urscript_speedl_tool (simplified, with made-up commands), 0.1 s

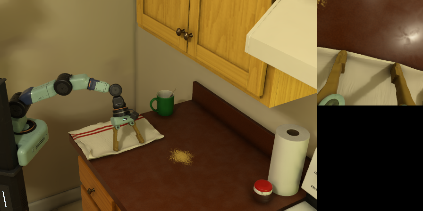R -104 1031 1509, 24 89 -40, -86 0 -51, 100. Camera 1962, 1 49 87, 100 -2 0

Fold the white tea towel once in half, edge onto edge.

speedl(in_tool([0.108, -0.007, 0.066, -0.02, 0.50, -0.01]), a=5)
rq_move(0)
